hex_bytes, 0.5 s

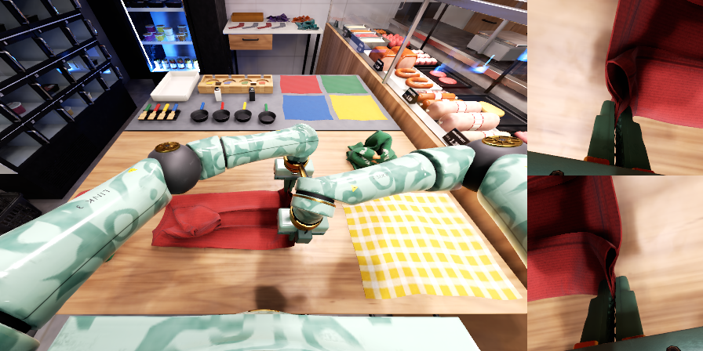R 84 488 172, -5 100 1, 100 5 0, 4. L 83 495 338, -5 100 -1, -100 -5 -1, 4. Base. Head 0 52. Camera 1351, 0 78 62, 100 0 0

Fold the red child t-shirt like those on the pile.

8005BB51D7357F7810FFF813A3152B8EA80F808FE2800800800800800
